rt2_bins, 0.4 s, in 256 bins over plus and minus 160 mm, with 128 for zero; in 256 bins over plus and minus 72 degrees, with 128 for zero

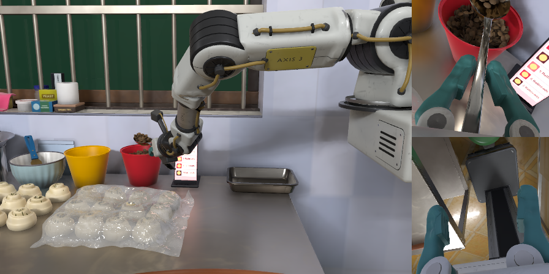R 402 21 318, 0 0 -100, 0 -100 0, 72. L 416 630 131, 77 51 -38, 55 -84 -1, 10. Camera -552 437 388, 97 6 -22, 6 -100 0

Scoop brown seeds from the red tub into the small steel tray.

0 128 128 128 128 128 128 0 125 126 130 129 126 128 228
